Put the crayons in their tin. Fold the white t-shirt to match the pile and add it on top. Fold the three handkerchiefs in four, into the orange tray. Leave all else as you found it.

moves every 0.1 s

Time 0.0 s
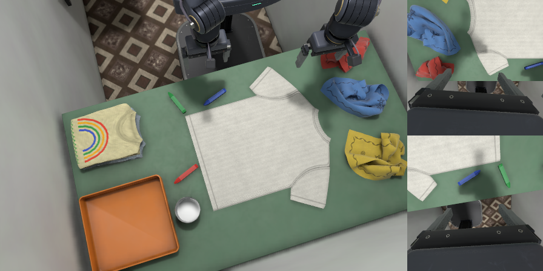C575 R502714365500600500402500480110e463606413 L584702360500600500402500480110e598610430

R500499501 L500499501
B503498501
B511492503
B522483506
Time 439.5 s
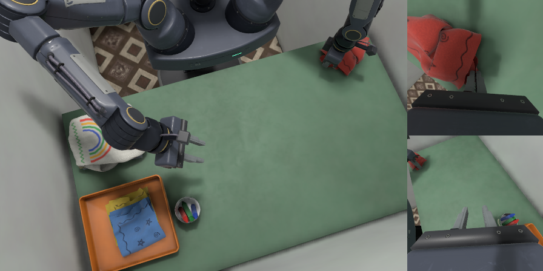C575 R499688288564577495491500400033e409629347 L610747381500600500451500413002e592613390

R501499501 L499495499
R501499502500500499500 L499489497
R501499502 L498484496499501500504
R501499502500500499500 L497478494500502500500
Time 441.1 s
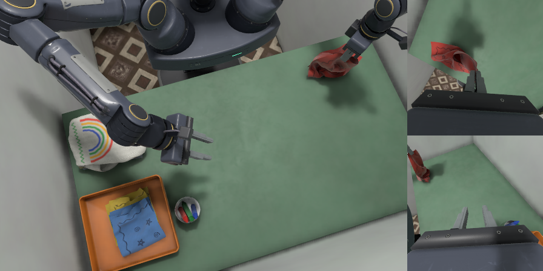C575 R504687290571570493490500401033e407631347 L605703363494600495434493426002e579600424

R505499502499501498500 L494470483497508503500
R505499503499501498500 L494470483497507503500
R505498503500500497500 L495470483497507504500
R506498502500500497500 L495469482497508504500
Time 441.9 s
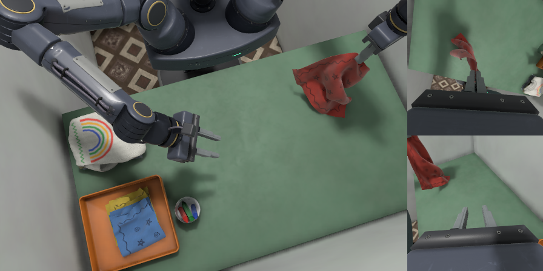C575 R510687292576564491489500401033e406633346 L600675346482598489419479445002e577600421

R505499503500501497500 L491473482497507504500e491499483
R506499503500501497500 L489474481497507505500
R506498504499500497500 L486476481497507505500
R506498504499500497500 L483478480498507505500
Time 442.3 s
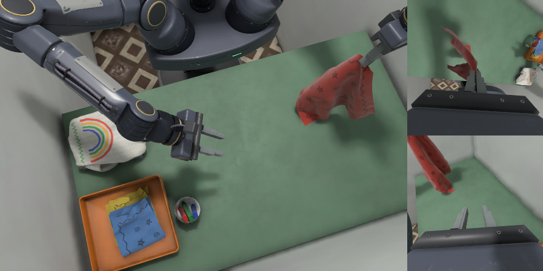C575 R512686293579561491488500401033e405634345 L595663337474596487415471456002e574600413

R506499504500500497500 L481479479498507506500
R506499503500500497500 L481481479498507506500
R506498503499501496500 L480481479498507506500
R506498504499501496500 L479481479497507507500
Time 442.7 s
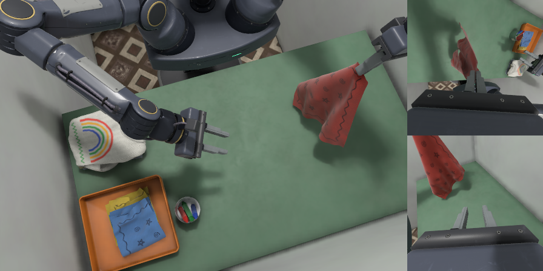C575 R515686294582556490487500401033e405636344 L587654327464593488414463466002e571601403

R506499504499500497500 L479481479497506507500
R507499504499500497500 L479481479498507506500
R507498504500500497500 L479482479498507506500
R507498504500500497500 L479481478498507506500
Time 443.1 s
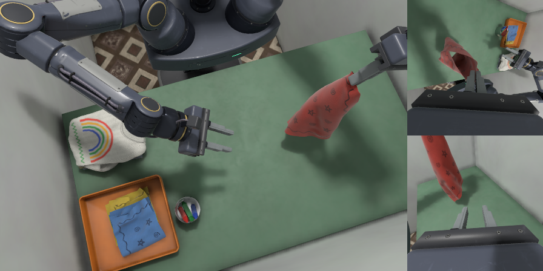C575 R518686295584552489487500401033e404638343 L577646317455589490415454476002e570603393

R506499504500500497500 L480481479498506506500
R506499504499500497500 L481483481498506506500
R505498504499501497500 L482484483498506506500
R504499503 L486487487498504505500
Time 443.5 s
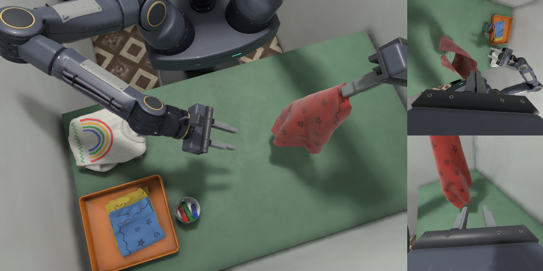C575 R520685296587548488487500401033e404640342 L569639308447584492417446486002e570608382

R504499503500500499500 L489490490499503504500
L493493493499503502500
R502499501500500499500 L495495496499502501500
L498497499
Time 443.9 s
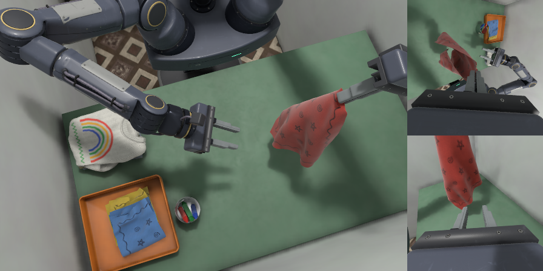C575 R522685296587547488486500401033e404640341 L565635304443582493419443490002e570612377

L500499501
hold
hold
hold
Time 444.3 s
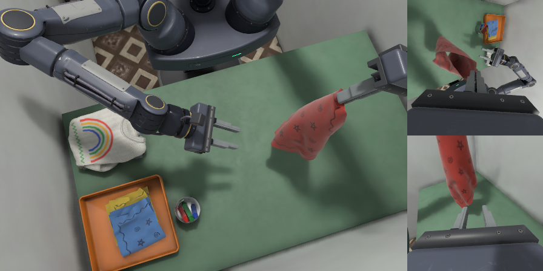C575 R522685297587547488486500401033e404641341 L565635304443582493419443490002e570612377

hold
hold
L501499502
hold
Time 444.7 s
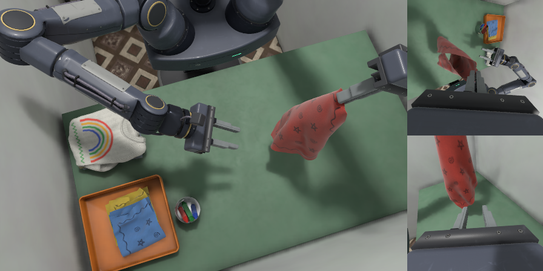C575 R522685297587547488486500401033e404641341 L565635304443582493419443490002e570612377

hold
hold
hold
hold
